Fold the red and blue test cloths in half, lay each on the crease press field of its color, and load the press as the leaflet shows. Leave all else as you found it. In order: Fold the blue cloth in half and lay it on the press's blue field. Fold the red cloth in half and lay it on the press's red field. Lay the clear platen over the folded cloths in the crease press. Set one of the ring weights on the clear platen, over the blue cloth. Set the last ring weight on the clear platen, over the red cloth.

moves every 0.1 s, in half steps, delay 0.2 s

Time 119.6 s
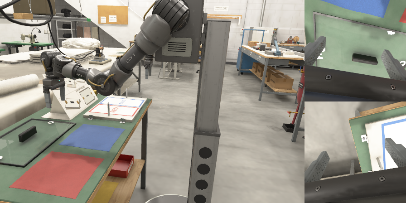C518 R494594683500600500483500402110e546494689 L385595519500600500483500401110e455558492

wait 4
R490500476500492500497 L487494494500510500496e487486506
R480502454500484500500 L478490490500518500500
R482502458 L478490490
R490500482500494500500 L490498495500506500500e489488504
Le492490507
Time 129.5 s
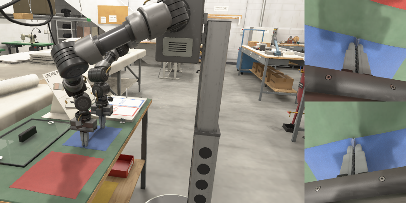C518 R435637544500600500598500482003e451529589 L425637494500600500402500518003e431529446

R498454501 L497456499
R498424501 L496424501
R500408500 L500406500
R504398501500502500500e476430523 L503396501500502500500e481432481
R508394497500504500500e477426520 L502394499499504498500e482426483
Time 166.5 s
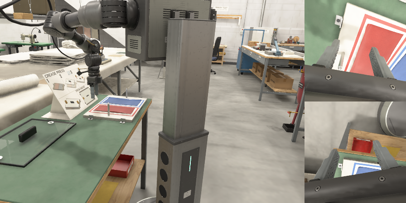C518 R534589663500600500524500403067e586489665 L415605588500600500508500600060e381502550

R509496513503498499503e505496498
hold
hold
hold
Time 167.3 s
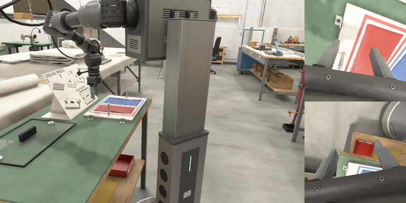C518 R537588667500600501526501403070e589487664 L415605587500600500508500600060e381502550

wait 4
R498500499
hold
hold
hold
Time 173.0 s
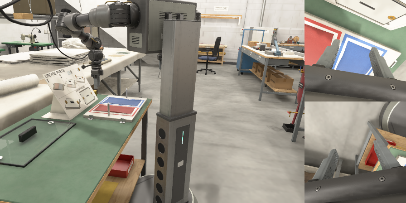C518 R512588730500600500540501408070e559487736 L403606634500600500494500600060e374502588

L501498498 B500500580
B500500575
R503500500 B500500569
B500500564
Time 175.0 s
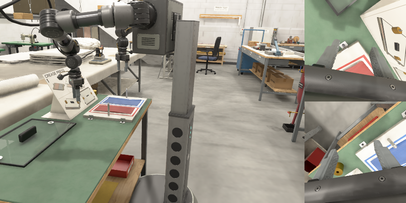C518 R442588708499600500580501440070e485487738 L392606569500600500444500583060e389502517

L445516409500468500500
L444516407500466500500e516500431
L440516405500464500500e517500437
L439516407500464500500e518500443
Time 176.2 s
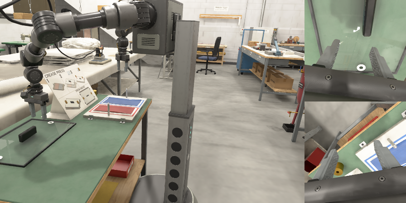C518 R442588708499600500580501440070e485487738 L358615516500600500404500529060e397506489

L478506466500488500500
hold
hold
hold
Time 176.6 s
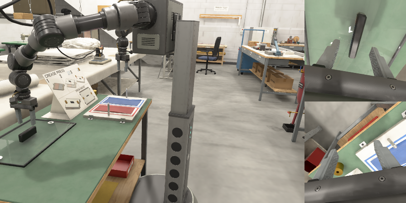C518 R442588708499600500580501440070e485487738 L352617506501600501401500516060e398509490

hold
L500520500500500500494
L500542500500498500493
L501562502
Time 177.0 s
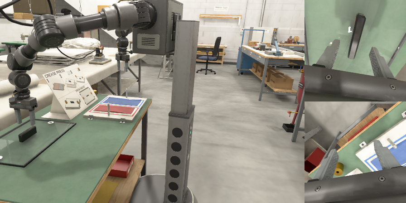C518 R442588708499600500580501440070e485487738 L352617506500600500401500516060e398509490

L499566503
L501562502
L500550500499500503500
L502528499
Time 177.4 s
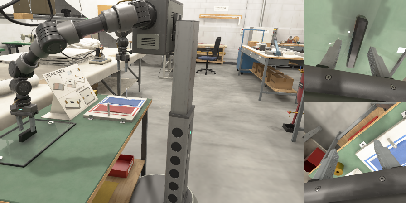C518 R442588708499600500580501440070e485487738 L352629506501600500401501515053e398519497

hold
hold
L500498500500500500460
L500500500500500500460
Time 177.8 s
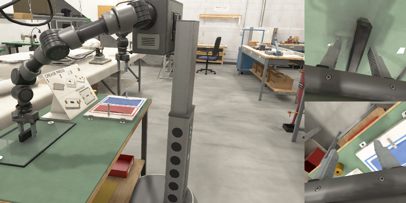C518 R442588708499600500580501440070e485487738 L352634506499600500401500515053e399522498

L500500500500500500460
L500500500500500500465
hold
hold
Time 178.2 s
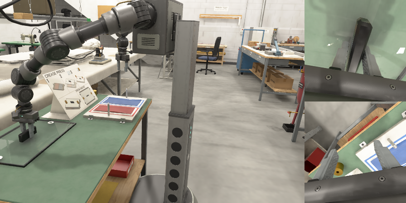C518 R442588708499600500580501440070e485487738 L352634506499600500401499516020e398522499

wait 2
L505478497
L515458495
L534434487e508432424
L556416483e519422405
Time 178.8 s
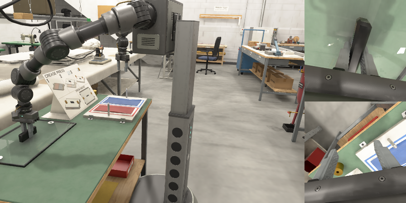C518 R441588708500600500580500440070e485487738 L353633506500600499401500516020e399519495

L582416472e537426391
L595422467e547440395
L603432465e560450398
L603434465e565454406
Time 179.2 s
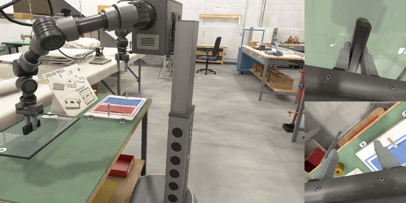C518 R441588708500600500580500440070e485487738 L365619502499600499401499516020e405506476

L605434464e570458413
L604434470
L597442488
L588452514
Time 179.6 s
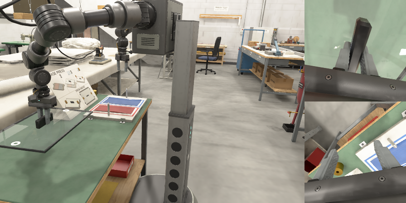C518 R441588708500600500580500440070e485487738 L384608494499600499401499515020e419498458

L570468550
L557482581
L546492607
L543496619e425512574
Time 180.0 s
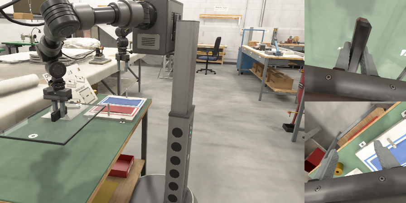C518 R442588708499600500580501440070e485487738 L401601498499600499401499515020e422497455

L542496622
L543496619502504499500
L543496619
L544496621
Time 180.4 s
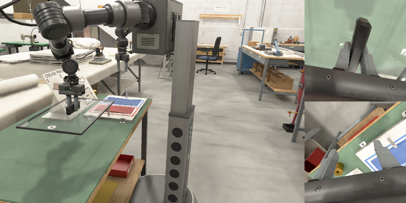C518 R441588708500600500580501440070e485487738 L409601521499600499401499514020e407501472

L542494622502504499500e437524640
L543496619e447520642
L543496620e458516652
L543496620502504499500e474518655
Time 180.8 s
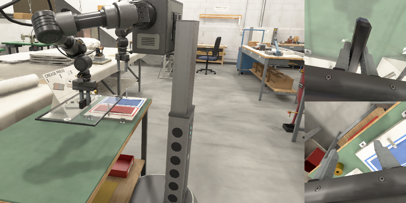C518 R442588708499600500580501440070e485487738 L417602544499600499401499515020e394506499

L542496618e484512650
L544496617e498514645
L543496620e508498651
L542496618e515484647
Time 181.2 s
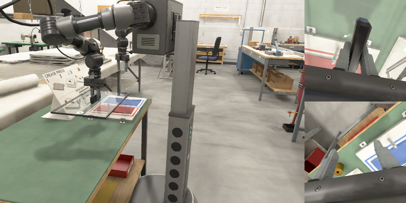C518 R442588708499600500580501440070e485487738 L425603567500600499401500516020e390510529

L541494620e524484640
L542494618502504499500e535496626
L542494618e543504615
L543496615e547506606
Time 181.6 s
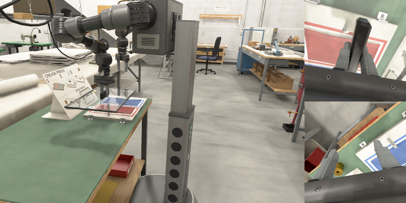C518 R442588708499600500580501440070e485487738 L433604591500600499401500517020e394509557

L540496614e551504600
L538496611e554502593
L533494595e548498577
L528494573e541500558
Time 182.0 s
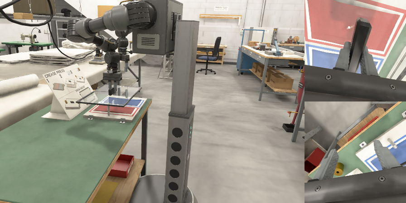C518 R442588708499600500580501440070e485487738 L441605614500600499402500518020e405511577

L516492541e524498533
L505492513e509496513
L498492496503500501500e501498502
Le500498500
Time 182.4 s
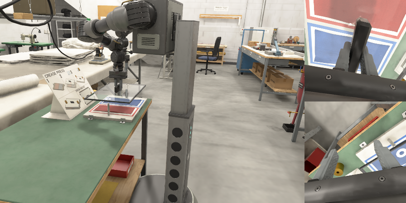C518 R442588709499600500580501440070e485487738 L446605627500600500402500518020e410511585

hold
hold
L501500502500498500500
L500508500
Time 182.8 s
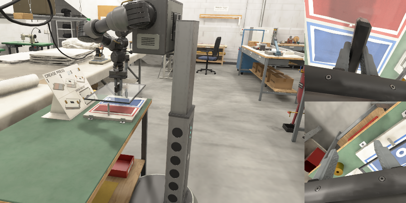C518 R442588708499600500580501440070e485487738 L446605627500600501402500518020e410511585

L501516497497498499500
L501518497
L502524499
L501528502
